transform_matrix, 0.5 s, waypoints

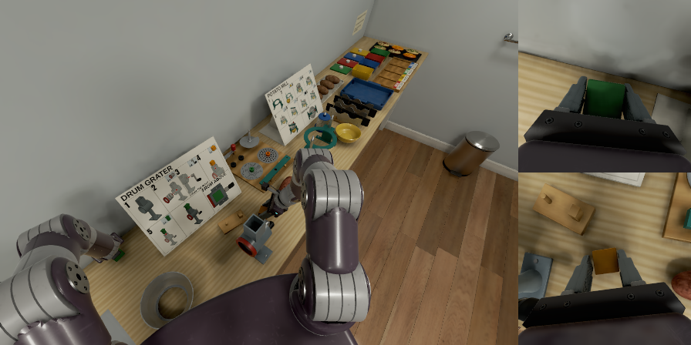R 475 -246 38, 32 41 -85, 79 -62 -1, 45. L 545 365 57, 47 32 -82, 55 -83 -1, 60. Base. Camera 14 -29 927, 58 -24 -78, -38 -92 0
right matrix: 0.530 0.787 0.317 0.475 0.670 -0.617 0.412 -0.246 0.520 -0.006 -0.854 0.038; gripper: 0.045
left matrix: 0.685 0.554 0.472 0.545 0.451 -0.832 0.322 0.365 0.572 -0.007 -0.820 0.057; gripper: 0.060
base: 0.000 0.000 0.000

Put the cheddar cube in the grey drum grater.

right matrix: 0.530 0.787 0.316 0.475 0.670 -0.617 0.412 -0.246 0.519 -0.007 -0.855 0.038; gripper: 0.036
left matrix: 0.686 0.555 0.471 0.545 0.452 -0.832 0.322 0.364 0.571 -0.008 -0.821 0.057; gripper: 0.053
